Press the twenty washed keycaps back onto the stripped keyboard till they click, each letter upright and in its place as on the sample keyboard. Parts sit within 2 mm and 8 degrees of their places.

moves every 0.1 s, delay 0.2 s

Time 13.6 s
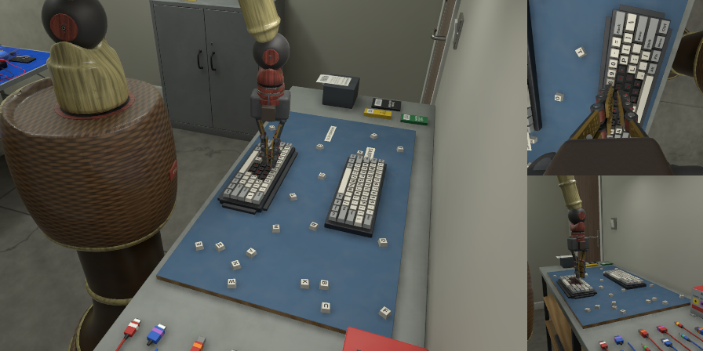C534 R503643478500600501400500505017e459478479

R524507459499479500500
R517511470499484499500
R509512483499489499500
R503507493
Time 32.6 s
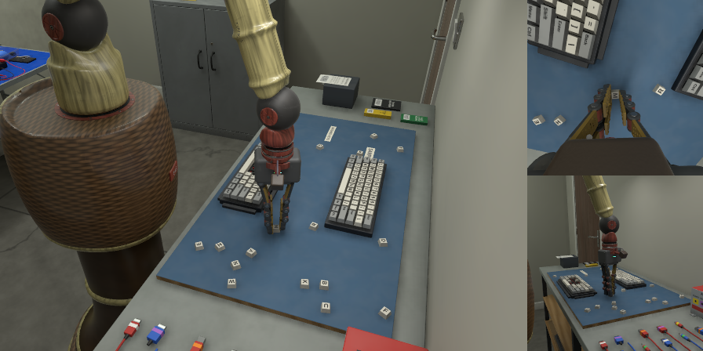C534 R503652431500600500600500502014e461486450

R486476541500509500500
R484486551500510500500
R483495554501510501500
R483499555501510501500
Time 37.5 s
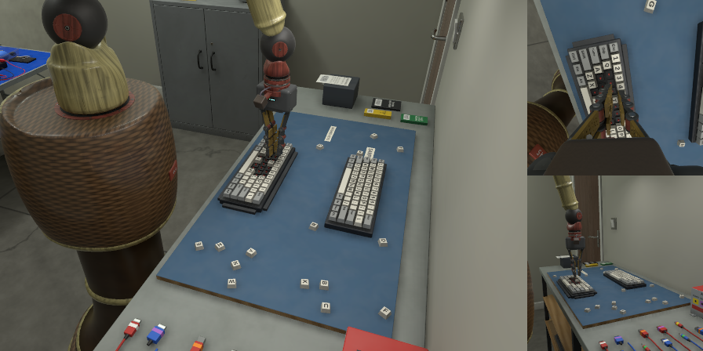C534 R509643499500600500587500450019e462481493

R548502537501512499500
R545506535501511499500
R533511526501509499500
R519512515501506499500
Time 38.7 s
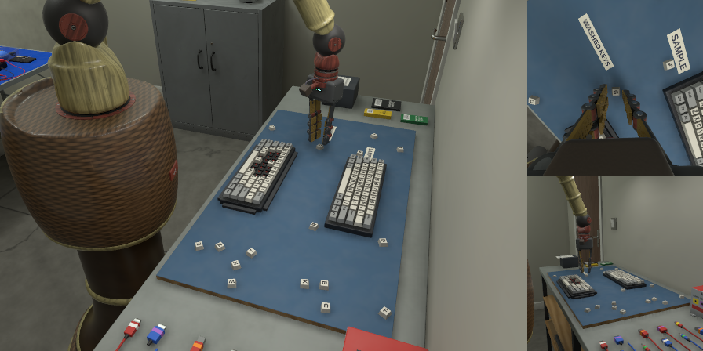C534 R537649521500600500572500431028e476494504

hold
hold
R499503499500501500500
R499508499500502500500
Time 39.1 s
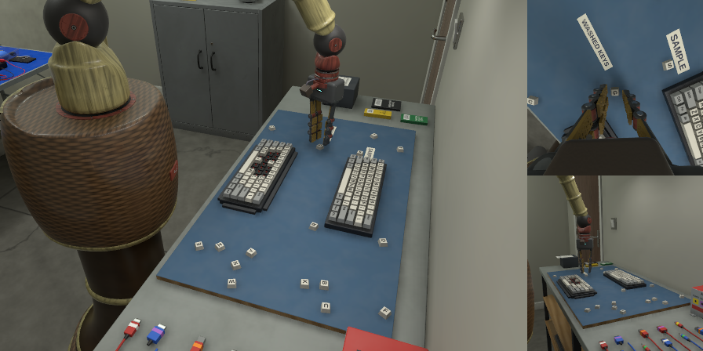C534 R537649521500600500572500431028e476494504

R499509499
R499505499500501500482
R498501499
R498499499
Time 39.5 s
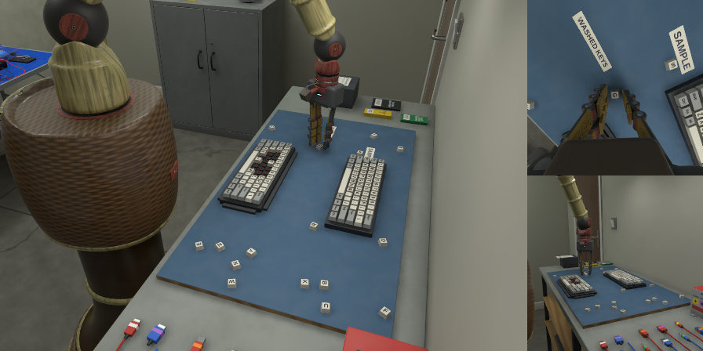C534 R537652521500600500570500429028e477497504

hold
hold
hold
hold
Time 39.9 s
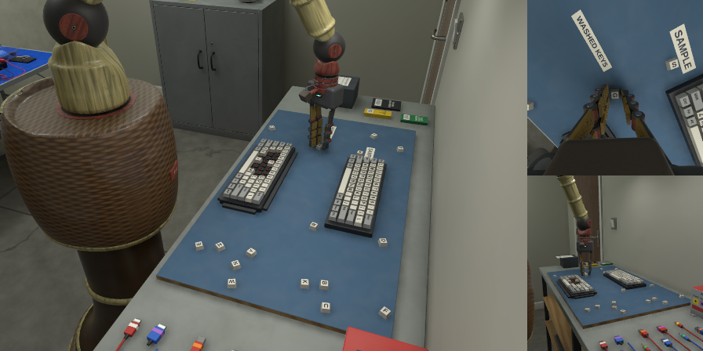C534 R537653521500600500570500429017e477497504

hold
R498496499500499499500
R495487497500497499495
R490478493500494500500
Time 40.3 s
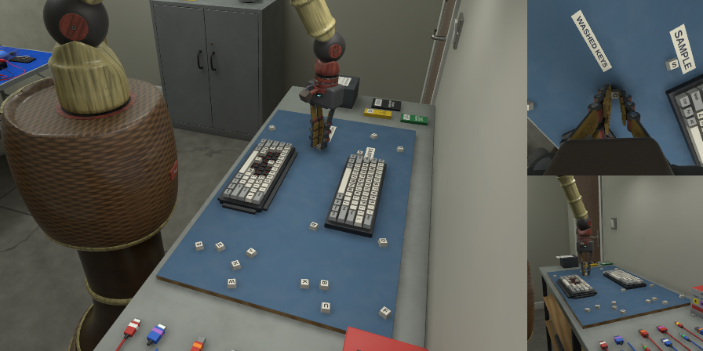C534 R537652521500600500571500429014e477497504

R478474483500491500500
R465477474500489500500
R457484470500488500500
R456491469500488501500
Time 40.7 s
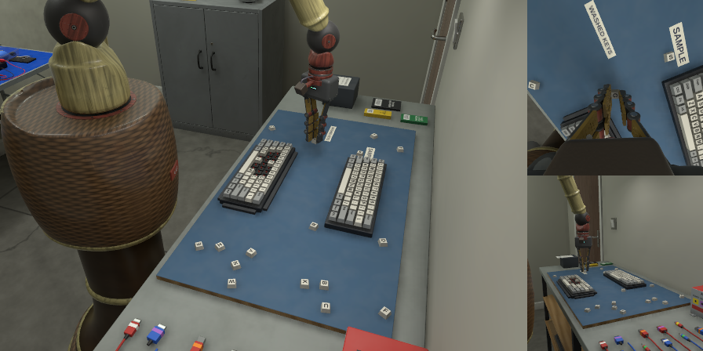C534 R528643515501600500579499438014e469487500

R456497468499488501500
R457499468499488501500
R455501469499488501500
R457502470500488501500
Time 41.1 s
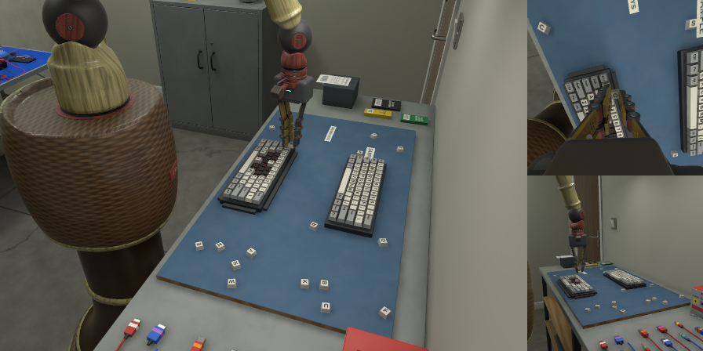C534 R510641501501600500589499454014e460479493

R467504476500491500500
R479505484500494500500
R490503493499497501500
R497500498
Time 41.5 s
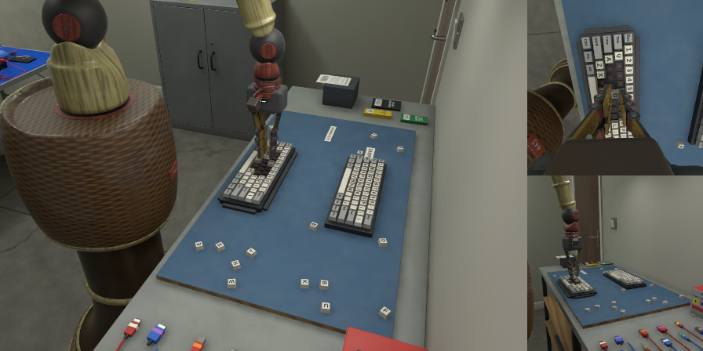C534 R496643491501600501594499466014e456477487

hold
hold
hold
hold
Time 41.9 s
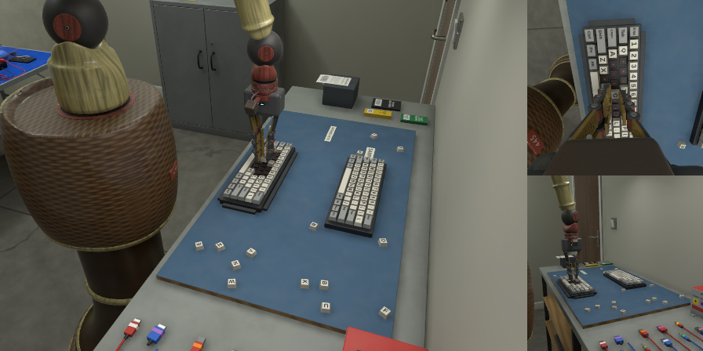C534 R496644491500600500594500467014e456477487

R498498499
R498498499
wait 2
R499502499
R499504499
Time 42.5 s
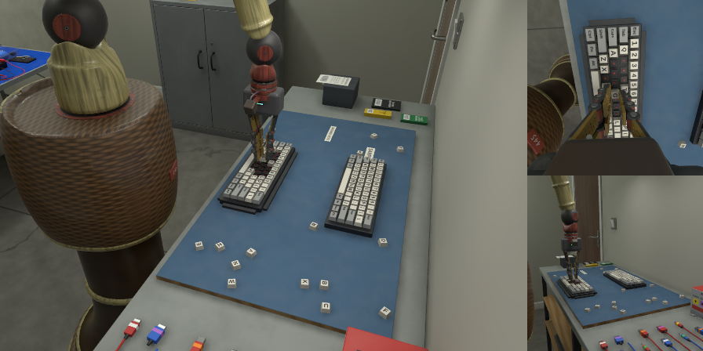C534 R495644491500600500594500467014e456477487

R499505499
R499503499500500499510
R499502499500500499508
hold
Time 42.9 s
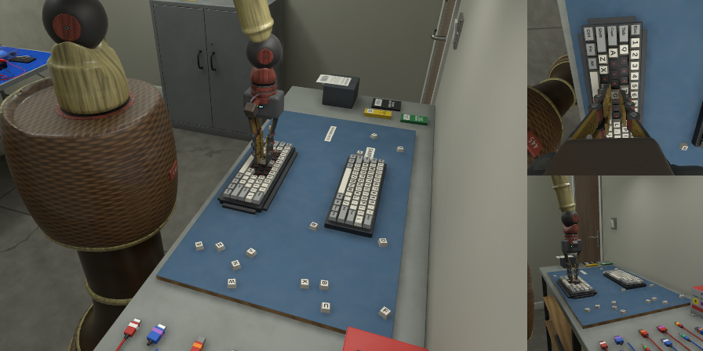C534 R495646491500600500594500467014e457479487

hold
hold
hold
hold
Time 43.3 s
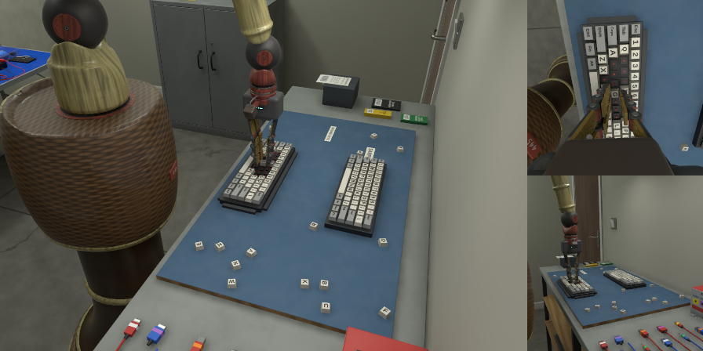C534 R496646491501600500594499467022e457479487

hold
R498497499
R498494499500500500478
hold
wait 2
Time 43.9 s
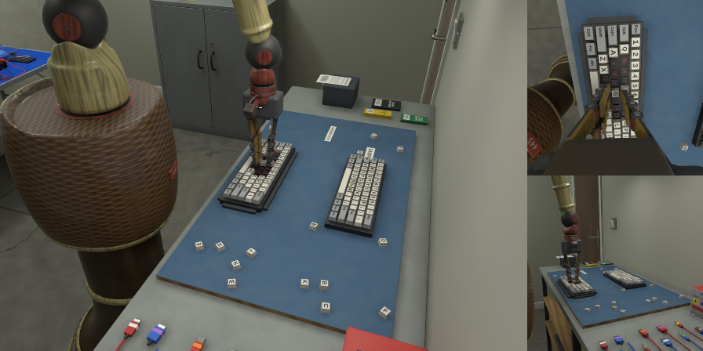C534 R495645490501600500594499467022e457478487

hold
hold
hold
hold
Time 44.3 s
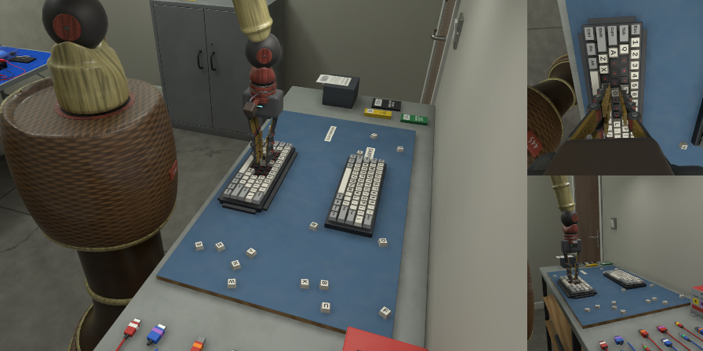C534 R495645491500600500594499467009e457478487

R499499499
R499502499
R499506499
R499510499
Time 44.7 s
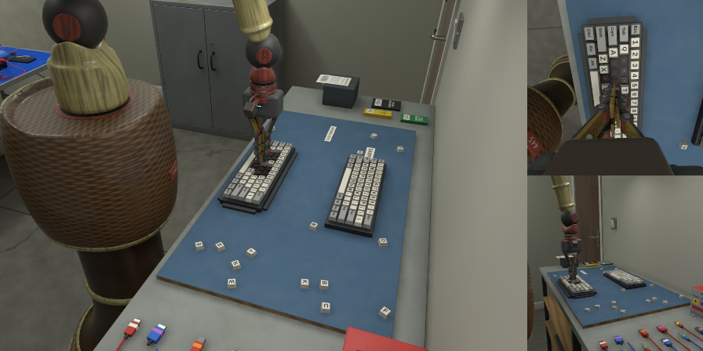C534 R495645490501600500594499467000e457478487

R499511500
R499511500
hold
hold
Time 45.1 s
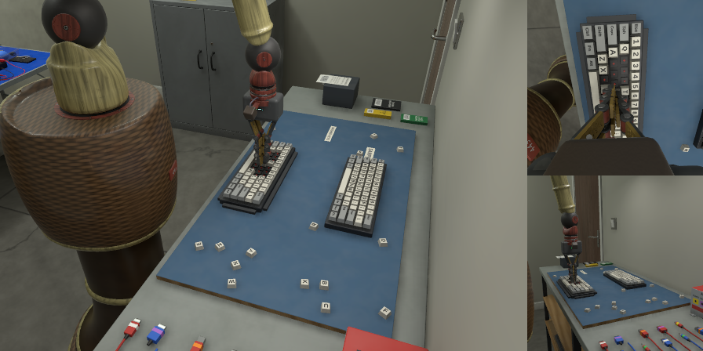C534 R495647490501600500594499467000e459480487

R499500499
R499490497500500500522
R504486486500501500500
R509487473500502500500
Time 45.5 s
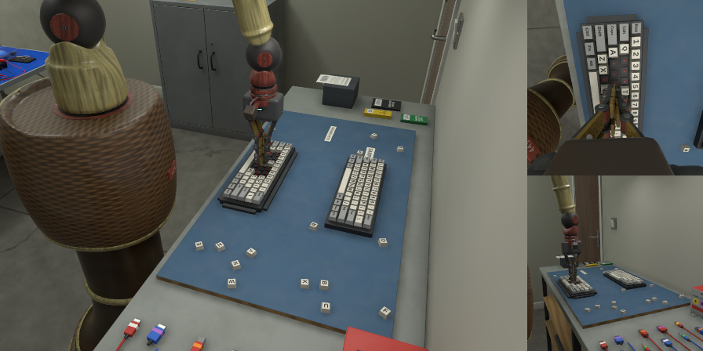C534 R496647490500600500594500467000e458479487

R516492458501504500500
R524495448500505500500
R527497444500506500500
R528498444499506500500
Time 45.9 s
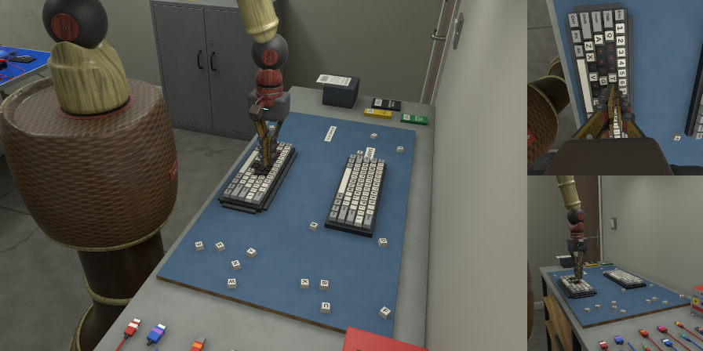C534 R501643477500600501593500463009e458478477

R527498443499505499500
R526499443499505499500
R526502443499506500500
R526505446499505500500
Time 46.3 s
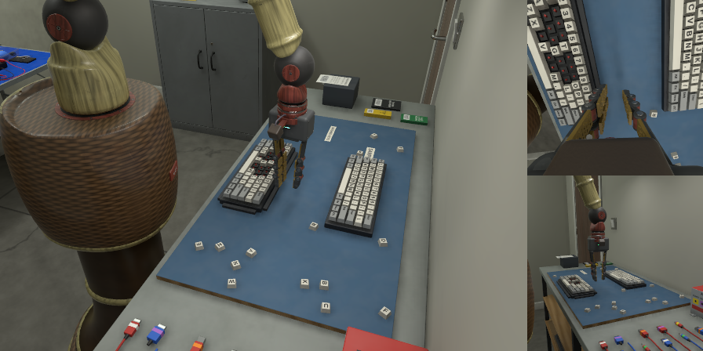C534 R514643454500600501590500456028e463483463

R520509460499504499500
R512510476499503499500
R504506491
hold
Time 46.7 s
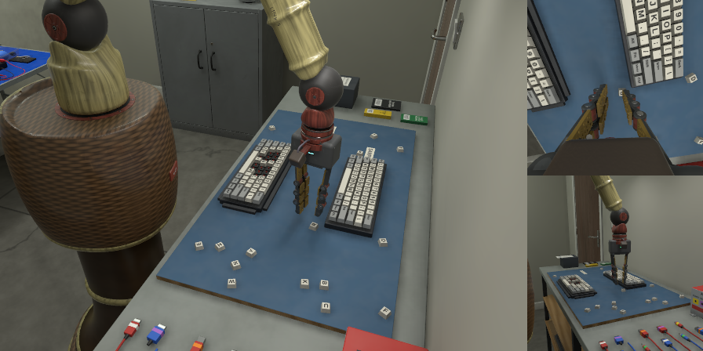C534 R523646434500600501586501449028e468490453

hold
hold
R499499500
hold
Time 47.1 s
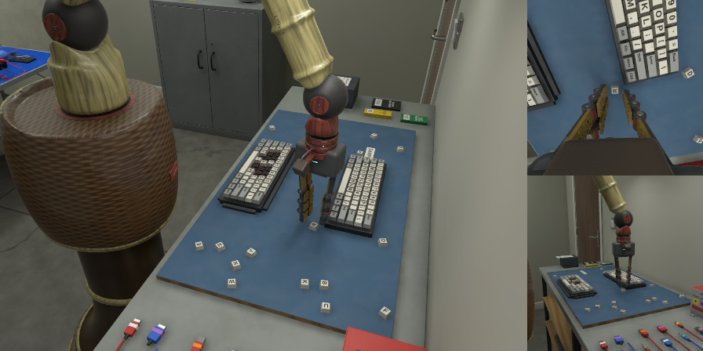C534 R524647433500600501586500449028e468490453

R500499501
hold
hold
hold
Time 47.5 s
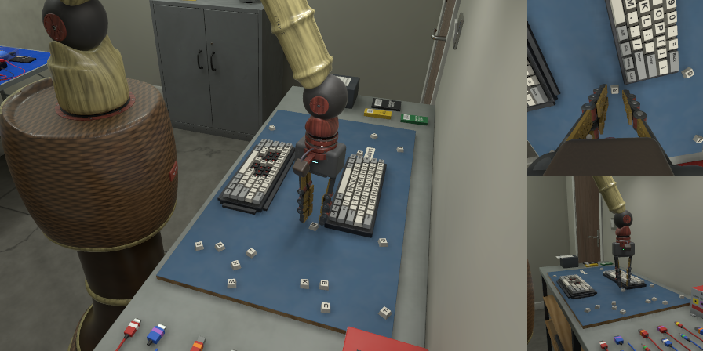C534 R524648433500600500586500449028e469491453

R499506501
R499513501
R499513501
R499506500500500500482
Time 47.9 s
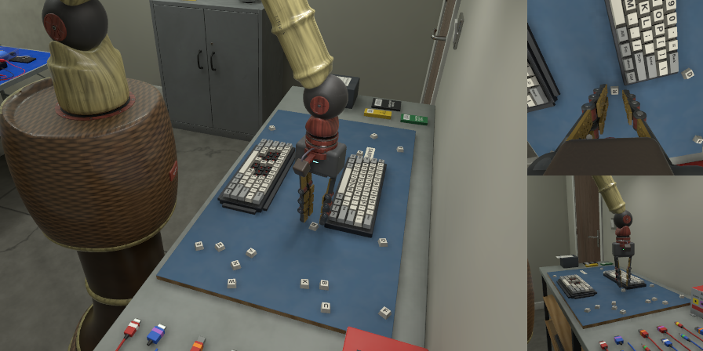C534 R524649433500600500586500449028e470493453

R499501500
hold
hold
hold
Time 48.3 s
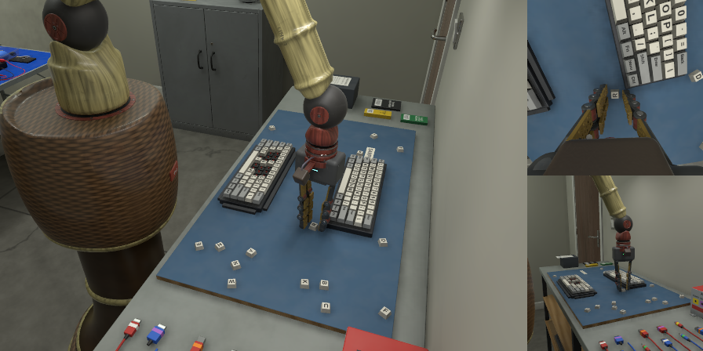C534 R524653433500600501586500449025e471494452

hold
hold
hold
R499497500499502500495
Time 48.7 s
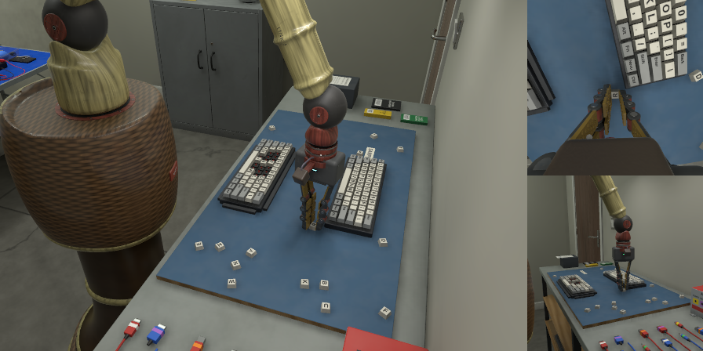C534 R524653433500600501586500449014e471494452

R499489500499510500500
R498480502500520500500
R497473507500532500500
R494473514500540500500
R491481524500544500500
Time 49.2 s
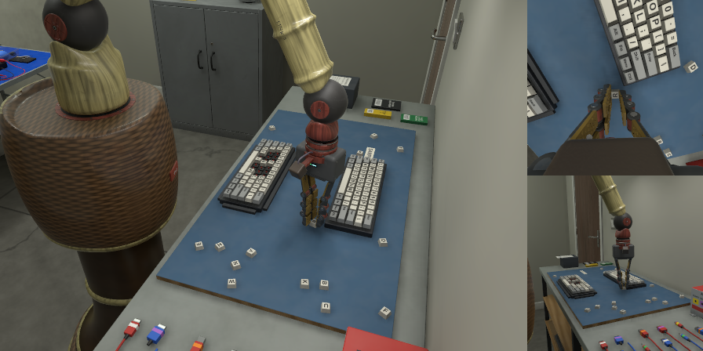C534 R524647433500600500574500432014e468489454

R487492534501545500500
R486499538501545500500
R487499538501544500500
R486499538501544500500
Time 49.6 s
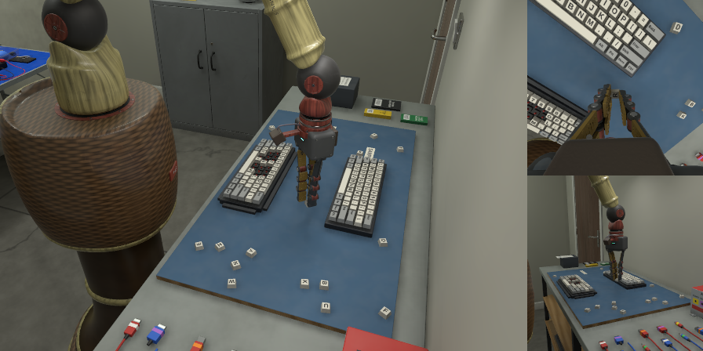C534 R520641444501600500518500402014e464483462

R485499538501545500500
R485499537501545500500
R487498537501545500500
R486498537501545500500
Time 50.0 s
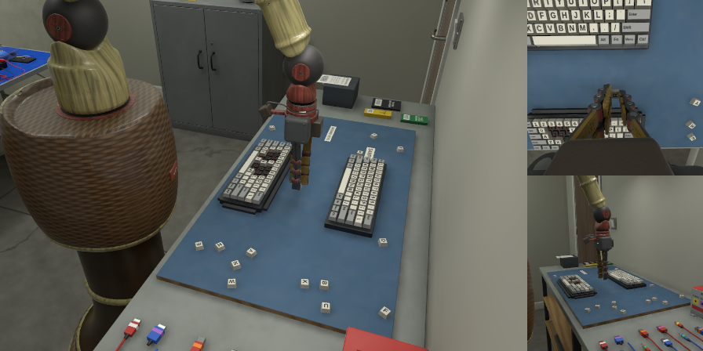C534 R514642461501600499455500411014e462481471

R486498537501545500500
R485499537501545500500
R485500537501545500500
R486501536501545500500
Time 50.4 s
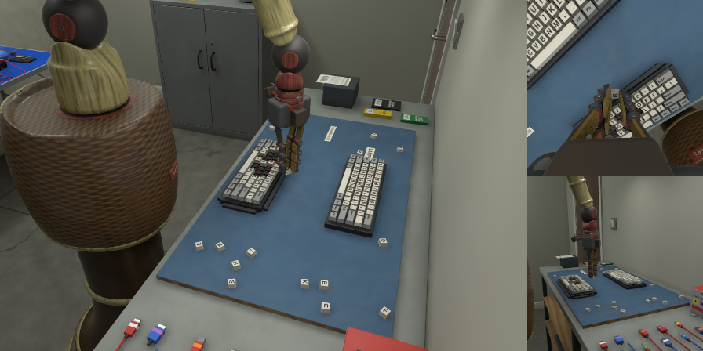C534 R509641477501600499410500457014e459478480

R487502535501543500500
R489504526501534500500
R493504516501523500500
R496502507501512500500
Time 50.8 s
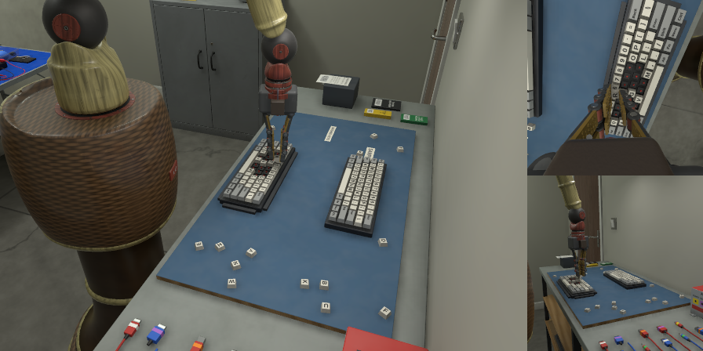C534 R503643492500600499402501518014e458478489

hold
hold
hold
hold
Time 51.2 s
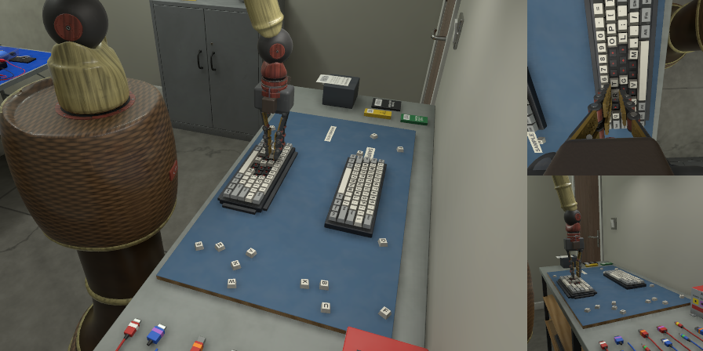C534 R502644495500600500406500533014e458479490

hold
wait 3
R499501499
R500503499
R500504499
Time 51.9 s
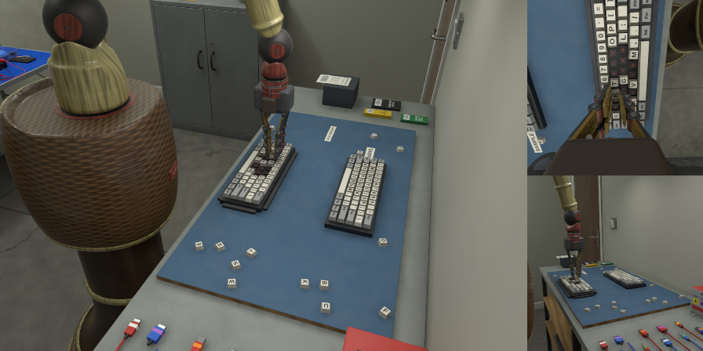C534 R502644495500600500406500533014e459479490

R499503499500500500510
R498502499500500500508
hold
R499499499
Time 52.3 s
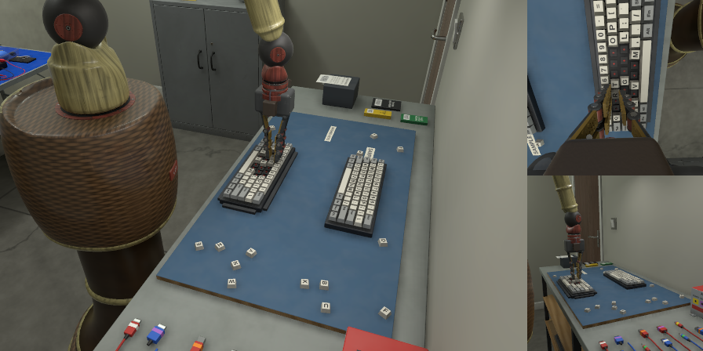C534 R502646495500600500406500533014e460480490

hold
hold
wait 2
R499496499
R498494499500500500478
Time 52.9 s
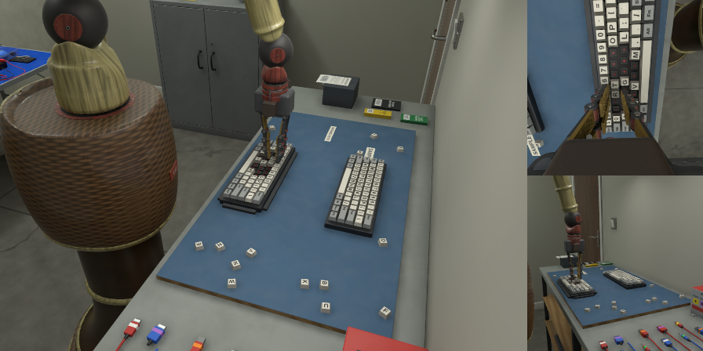C534 R502646495500600500406500533022e460481490

hold
hold
hold
hold
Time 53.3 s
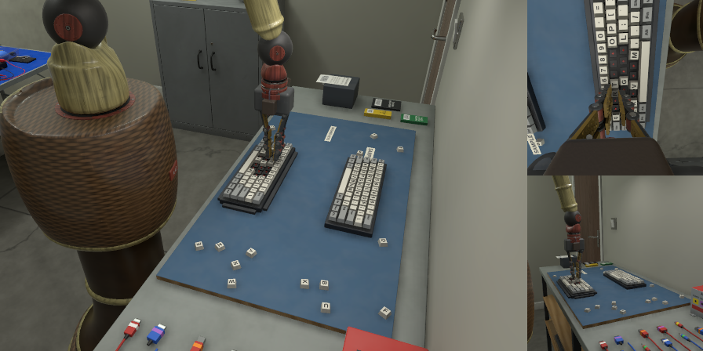C534 R502645495500600500406500533004e459480490

hold
hold
R499502499
R499506499
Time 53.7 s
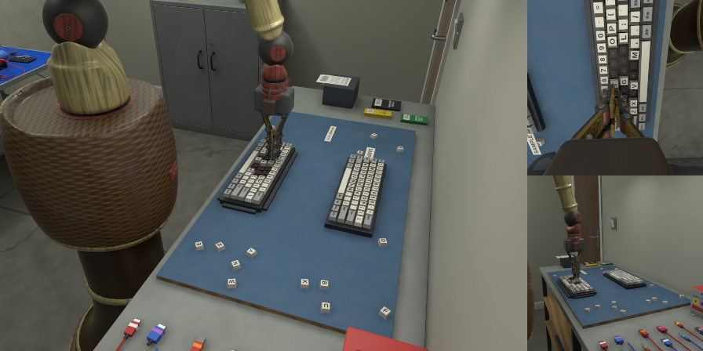C534 R502645495500600500406500533000e459480490

R499510499
R499511500
R499511500
hold
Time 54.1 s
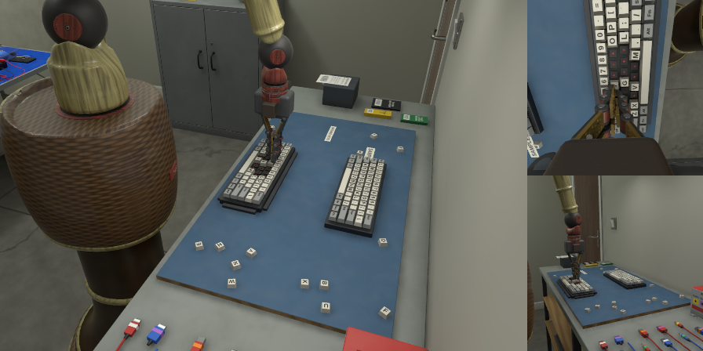C534 R502647495500600500406500533000e461481490

hold
R499500500
R499490501501498500522
R499486508501490499500
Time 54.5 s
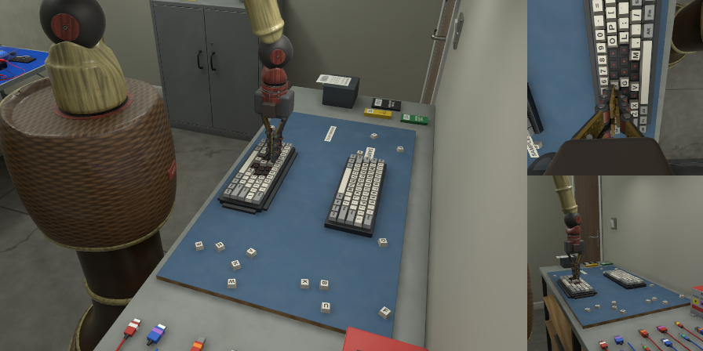C534 R502647495500600499406500533000e461482490

R496487516500479499500
R496492526500468500500
R499495534500459500500
R500497538501455500500
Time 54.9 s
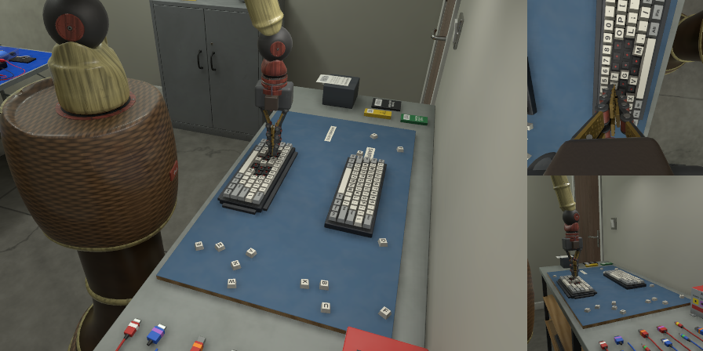C534 R502643502500600500400500505001e458479494

R500498538501455500500
R499498537500455500500
R498498537500454500500
R499499538501454500500
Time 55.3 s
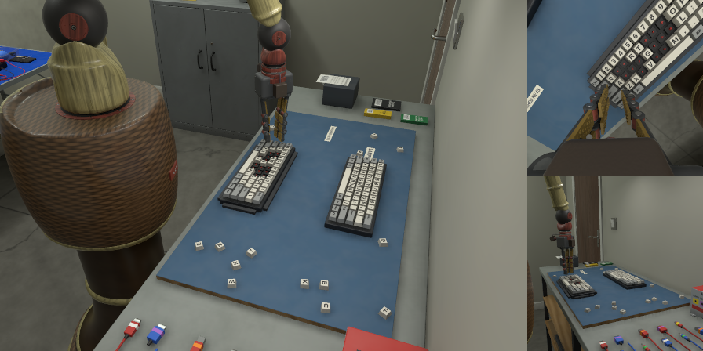C534 R502643520501600499423500436028e457479503

R500499538501455501500
R500500537501455501500
R500502537501455500500
R499505537501455500500
